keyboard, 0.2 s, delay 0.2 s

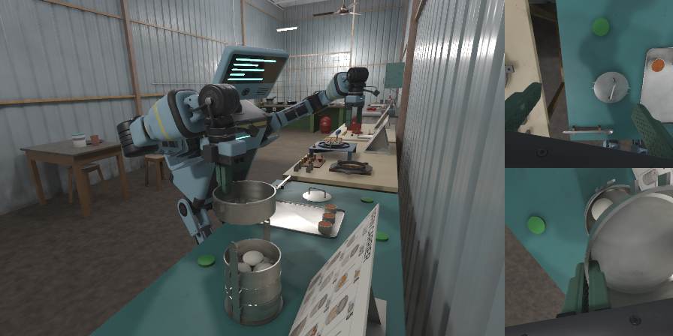R -73 233 623, 0 100 0, 72 0 -70, 3. L 467 170 1295, 0 100 1, -65 0 -76, 110. Base. Camera 534, -1 28 96, 100 3 0

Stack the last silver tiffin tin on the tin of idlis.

R> d1 f18 w1 q2 x3
